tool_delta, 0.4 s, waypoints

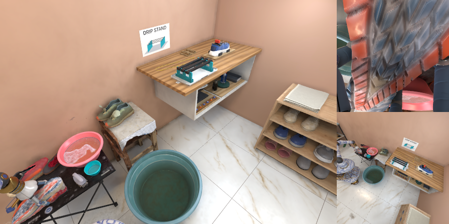R -705 872 380, 19 96 19, -63 -3 77, 62, tips 0 -55 146, 30 19 146, -15 21 143. Base. Camera 1409, -3 64 77, 100 5 0

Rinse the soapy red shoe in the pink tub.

R425476459501502516485t500534494i499494499m509464486 B500501500
